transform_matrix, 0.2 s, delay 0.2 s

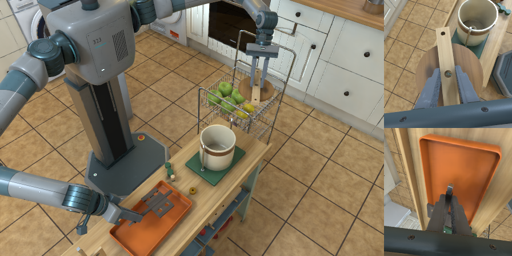R 603 -361 105, 30 47 -83, -95 6 -31, 12. L 634 342 282, 24 -42 -88, -87 -49 -1, 32. Base. Camera 1048 -582 1090, -43 51 -75, 77 64 0
right matrix: 0.094 -0.949 0.301 0.603 -0.883 0.060 0.466 -0.361 -0.460 -0.310 -0.832 0.105; gripper: 0.012
left matrix: 0.431 -0.869 0.243 0.634 -0.762 -0.495 -0.417 0.342 0.483 -0.006 -0.876 0.282; gripper: 0.032
base: 0.000 0.000 0.000

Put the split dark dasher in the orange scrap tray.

right matrix: 0.036 -0.942 0.333 0.599 -0.886 0.124 0.447 -0.413 -0.462 -0.311 -0.830 0.064; gripper: 0.000
left matrix: 0.430 -0.869 0.244 0.634 -0.762 -0.495 -0.418 0.342 0.484 -0.006 -0.875 0.283; gripper: 0.000
